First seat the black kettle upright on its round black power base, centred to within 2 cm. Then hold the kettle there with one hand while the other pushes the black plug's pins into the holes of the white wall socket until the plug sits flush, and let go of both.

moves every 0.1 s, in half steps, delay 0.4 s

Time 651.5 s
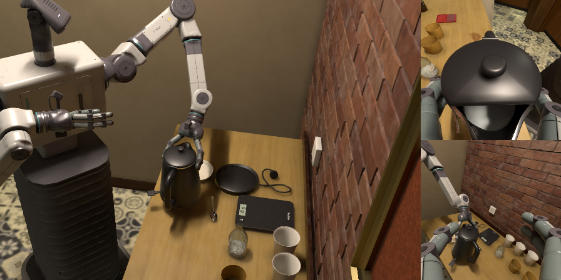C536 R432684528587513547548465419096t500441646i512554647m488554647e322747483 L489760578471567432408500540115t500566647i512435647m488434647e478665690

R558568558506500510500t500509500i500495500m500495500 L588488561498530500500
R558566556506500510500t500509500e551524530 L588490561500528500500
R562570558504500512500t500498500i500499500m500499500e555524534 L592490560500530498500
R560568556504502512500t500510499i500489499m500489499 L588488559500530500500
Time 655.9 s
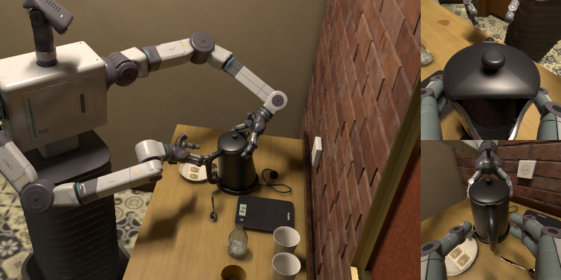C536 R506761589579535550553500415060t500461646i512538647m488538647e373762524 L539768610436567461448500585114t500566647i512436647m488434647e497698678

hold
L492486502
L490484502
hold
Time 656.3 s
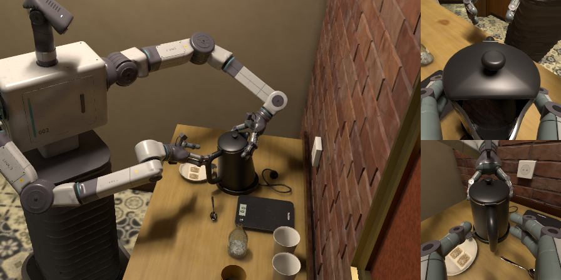C536 R505761589579535550553500415060t500461646i512538647m488538647e373762524 L539768610436567461448500585114t500566647i512436647m488434647e497698678

hold
hold
L496492502
L498494502
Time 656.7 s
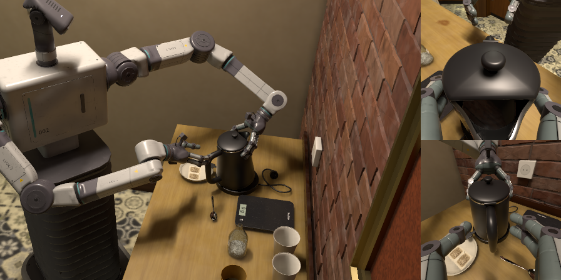C536 R506761589579535550553500415060t500461646i512538647m488538647e373762524 L538767610436567461448500585114t500566647i512436647m488434647e497697678

L500496504
L502494506
L504494508498502502500
L508494512496502504500
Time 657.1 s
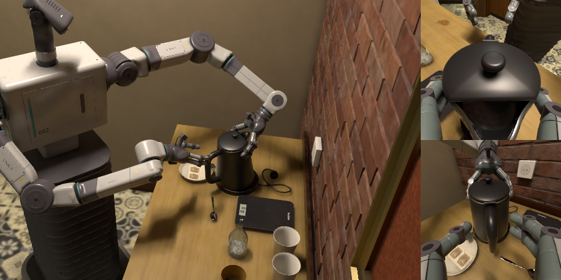C536 R505761589579535550553500415060t500461646i512538647m488538647e373762524 L538768610436567461448500585114t500566647i512436647m488434647e497697678

L515498515496500504500
L517500517496500504500
L517502517496500506500
L515504515498500506500
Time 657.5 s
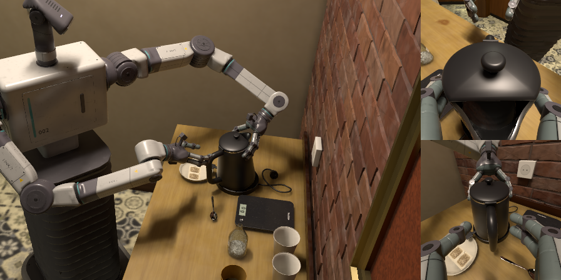C536 R505761589579535550553500415060t500461646i512538647m488538647e373762524 L540769611435566461449500586114t500566647i512436647m488434647e498701678

L511502514498500504500
L508502510498500502500
L504500508
hold
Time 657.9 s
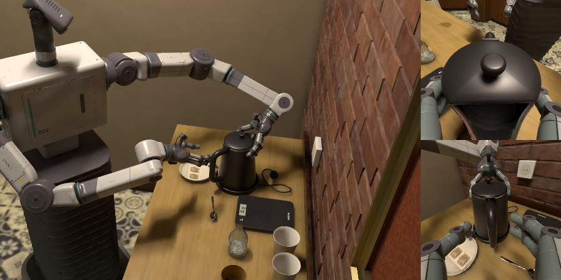C536 R505761589579535550553500415060t500461646i512538647m488538647e373762524 L545771614433562459448501586114t500566647i512435647m488435647e498714676

L498500504
L498500504502500500500
hold
hold
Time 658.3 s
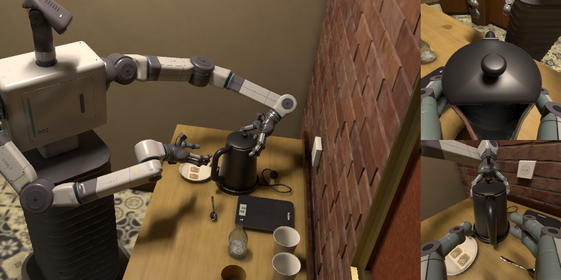C536 R505761589579535550553500415060t500461646i512538647m488538647e373762524 L547771616431559458449501586114t500567646i512436647m488435647e499720672

Rt500503500i500497500m500497500 L494502502t500460502i500533502m500535502
Rt500505500i500495500m500495500 L494498502t500486503i500511502m500512502
Rt500505500i500495500m500495500 Lt500501500i500499500m500499500
Rt500505500i500495500m500495500 Lt500501500i500499500m500499500
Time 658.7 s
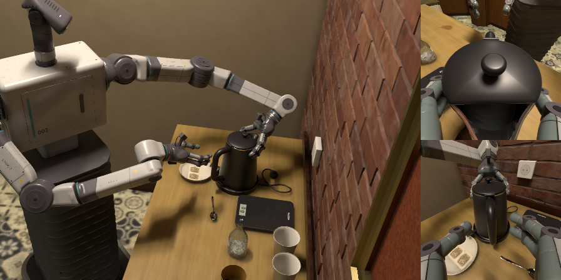C536 R505761589579535550553500415060t500461646i512538647m488538647e374762524 L547772616431559458449501586114t500567646i512436647m488435647e499721671

Rt500505499i500496499m500496499e507484482 Lt500501500i500498500m500498500
Rt500519495i500485497m500485497e515466461 Lt500501500i500498500m500498500
Rt500505499i500496499m500496499e518454453 Lt500506500i500495501m500495501
R496496500t500498501i500501501m500501501e518450455 Lt500510497i500489497m500488497
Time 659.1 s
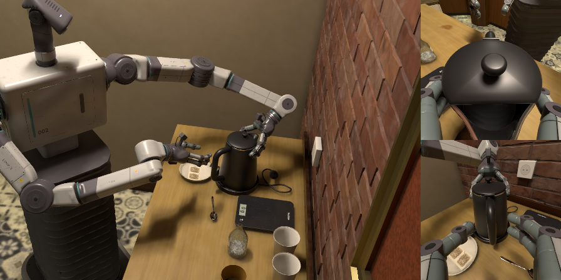C536 R505761589579535550553500415051t500465646i512534647m488534647e374762524 L547772616431559458449501586118t500569646i512434647m488433647e499720671

Re520448459 Lm500491497
Ri500504501m500504501e521446461 L494496502t500504498i500495498m500496498
R504502506500502500500e521460483 Li500498499
R517508513e524480511
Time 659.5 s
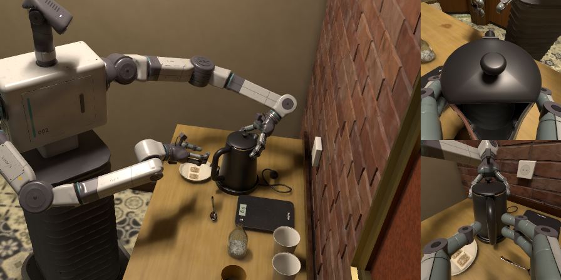C536 R505761589580535550553500415031t500476643i512525645m488525645e375756518 L547772616431560458449501586126t500573646i512429647m488428647e499720671

R527516523e529494533 L502486506
R535518527500502500500 L515470513
R529514523 L519462513
R515506513 L512470512e509486484
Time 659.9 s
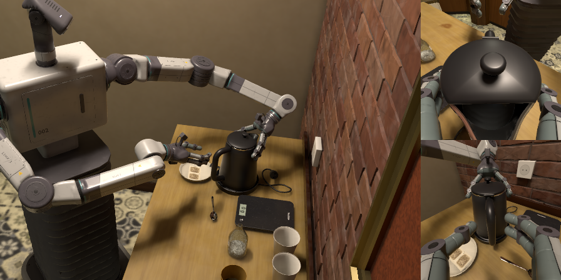C536 R506762589580535549552500415043t500470645i512530647m488530647e379747510 L547772616431560458449501586126t500579643i512422644m488422645e499720672

R506502506 L508476510e511478486
R502500504 L506476510e510480488
R502500504 L506480508500498500500e509484486
R504498506 L508480508e507482486
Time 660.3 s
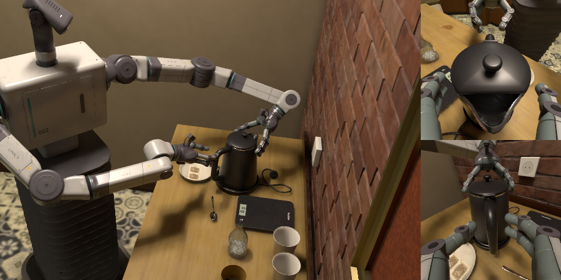C536 R513765594580535548552500414043t500469645i512530647m488530647e384746517 L551767618431559458449501586126t500579643i512422644m488422645e500720669

R504498506 L508480508e507482484
R502500506 L506482510e507482484
R502500504 L506480510e509480482
R506500506 L511480516500494498500e508480488
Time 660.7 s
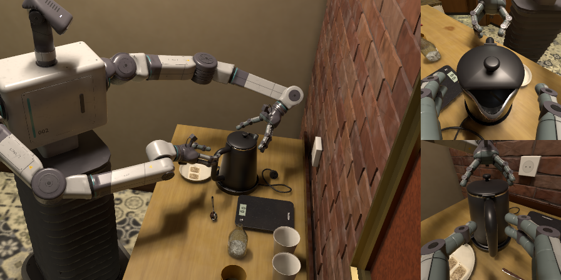C536 R515766595580535548552500414043t500469645i512530647m488530647e386746519 L553763620432560458448501585126t500579643i512422644m488422645e502715668

R514504511 L519486533498480496500
R519504517 L526496551496468494500
R511504514 L524510557494462494500
L520516551492460492500
